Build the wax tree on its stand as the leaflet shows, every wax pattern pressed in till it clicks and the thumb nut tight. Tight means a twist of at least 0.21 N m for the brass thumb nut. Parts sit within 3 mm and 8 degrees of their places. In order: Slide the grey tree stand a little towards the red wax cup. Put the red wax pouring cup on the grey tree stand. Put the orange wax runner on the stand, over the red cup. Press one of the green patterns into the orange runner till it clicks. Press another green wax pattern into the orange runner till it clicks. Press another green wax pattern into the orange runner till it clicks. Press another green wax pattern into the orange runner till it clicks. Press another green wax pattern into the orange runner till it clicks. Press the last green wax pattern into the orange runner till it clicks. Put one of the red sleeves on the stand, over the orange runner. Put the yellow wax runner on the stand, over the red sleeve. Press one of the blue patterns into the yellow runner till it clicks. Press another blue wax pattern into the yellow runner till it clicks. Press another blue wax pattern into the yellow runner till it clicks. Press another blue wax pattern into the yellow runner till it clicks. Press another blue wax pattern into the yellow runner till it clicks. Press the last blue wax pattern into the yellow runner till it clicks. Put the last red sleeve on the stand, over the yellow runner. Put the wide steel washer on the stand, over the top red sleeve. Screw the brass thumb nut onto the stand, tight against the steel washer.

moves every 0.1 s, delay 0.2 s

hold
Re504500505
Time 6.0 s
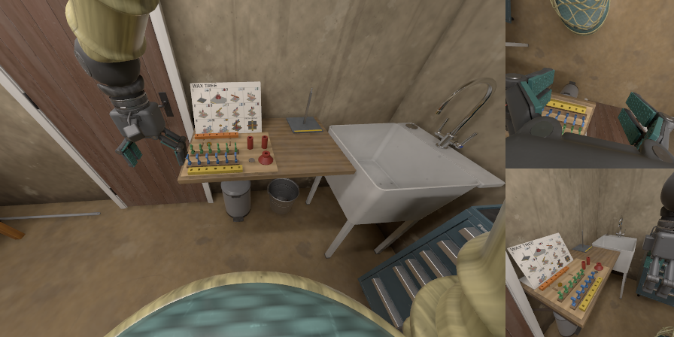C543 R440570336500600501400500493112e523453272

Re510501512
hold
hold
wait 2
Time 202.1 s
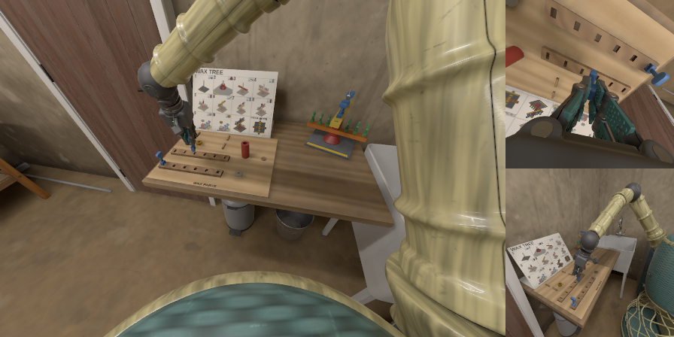C543 R449582386500594534400500500009e546473320

R548489520500494499500e549502503
R548488521500494499500e549504502
R548488521500494500500e548506500
R547488520500495500500e547507499
R547488520500495499500e545508498
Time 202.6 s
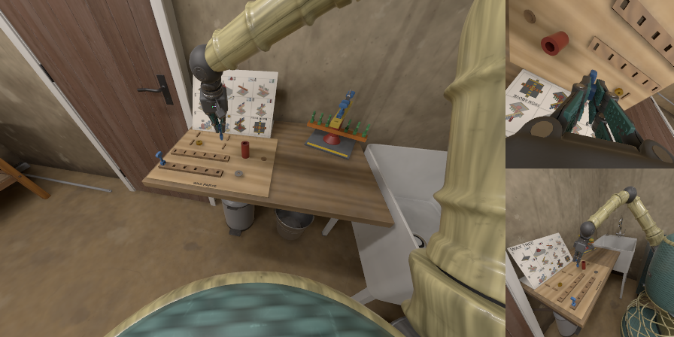C543 R476575398495594534401500487009e574474322

R548488521500494499500e545510497
R547489521500495500500e543511497
R547488520500495500500e542512496
R547488520501495499500e540513495
R547489520501495499500e538514495
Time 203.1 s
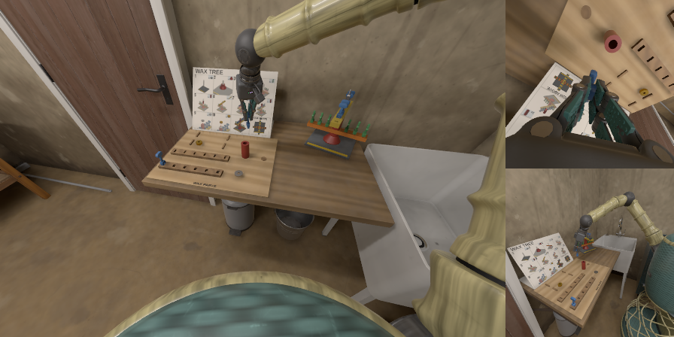C543 R502569409492594533403500477009e598481321

R547489520500495500500e535515495
R547488521500495500500e533516494
R547488521500495500500e531516495
R547488521500495500500e529516495
R547488521500495499500e527516495
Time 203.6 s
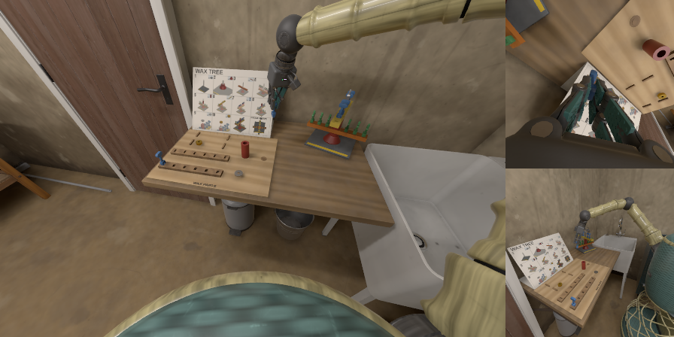C543 R528562421488594533406500467009e618489318

R547489520500495499500e524516496
R547489521500495500500e522515496
R547489521501495500500e520515497
R547489521501494499500e518516498
R546489520500494499500e515515499
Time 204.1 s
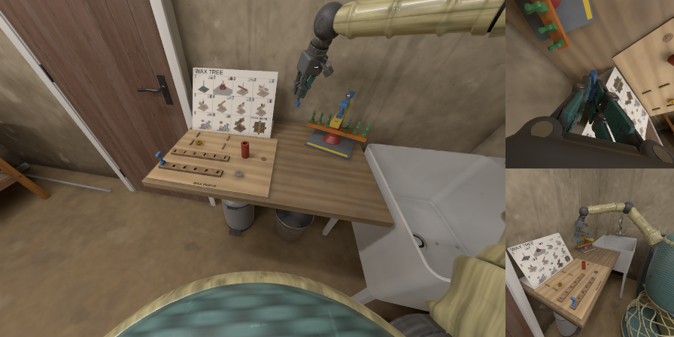C543 R555556433485594531409500458009e632499316

R547490520500494500500e513515501
R548490520500493500500e511515502
R548491520501492500500e509515503
R547491520501491499500e506514505
R548493518500489499500e505515506
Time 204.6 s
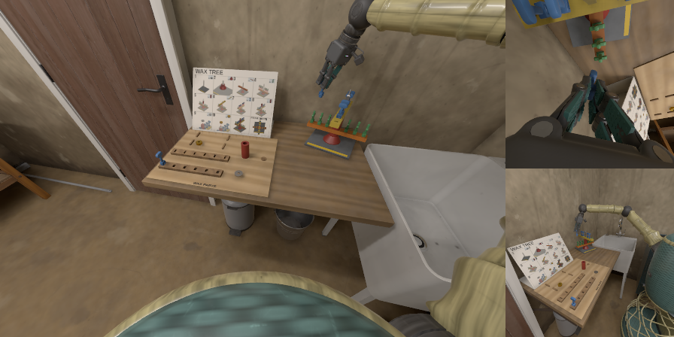C543 R581551444481594529416499446009e639507317

R548498514500487499500e506517507
R545504509501485500500
R539510502500484500500
R528513496500485499500
R517513492501487499500
